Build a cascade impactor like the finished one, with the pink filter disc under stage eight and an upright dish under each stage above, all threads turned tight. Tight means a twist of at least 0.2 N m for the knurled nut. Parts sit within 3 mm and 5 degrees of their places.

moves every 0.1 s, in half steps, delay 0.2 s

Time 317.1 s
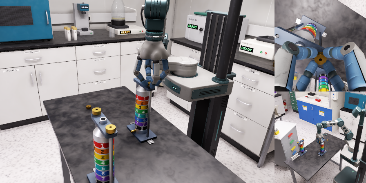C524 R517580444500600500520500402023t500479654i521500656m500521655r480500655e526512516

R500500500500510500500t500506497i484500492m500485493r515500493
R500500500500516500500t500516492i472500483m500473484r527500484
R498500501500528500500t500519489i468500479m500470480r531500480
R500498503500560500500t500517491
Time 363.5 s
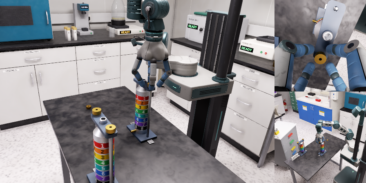C524 R517580444501600500598500519042t500470658i530500657m500530657r470500657e516524507

hold
hold
R498498501500504500500t500504500i497500501m500497501r502500501
R500500500499506498500t500506500i495500500m500494500r505500500
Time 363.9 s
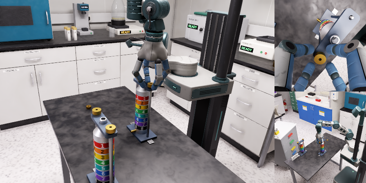C524 R517580444500600500595500532042t500470658i530500657m500530657r470500657e516524506

R500500500499508498500t500507497i490500496m500490496r510500496
R500500500500510500500t500504500i495500500m500496500r504500500
R500500500500516500500t500504501i497500501m500497501r503500501
R500500500500524500500t500502501
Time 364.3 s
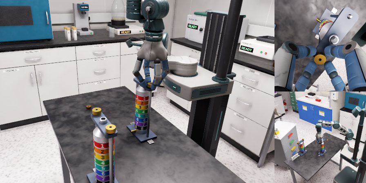C524 R517580444500600500596500527027t500477656i523500656m500523656r477500655e516524506

R500498500500542500500t500503500i497500501m500497501r503500501
R500498500500560500500t500505498i493500497m500493497r507500497
R501500502500566500500t500514494i480500490m500480490r519500490
R500500500500566500500t500519490i472500483m500472483r527500484
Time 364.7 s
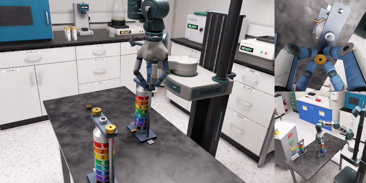C524 R517580444500600500600500497023t500479657i521500658m500521658r479500657e517523508

R500498500500566500500t500517491i476500486m500475486r524500486
R500498500500568500500t500515492i478500487m500477487r522500488
R500498500498568501500i479500488m500478488r521500489
R500498500498566501500t500514493r520500489
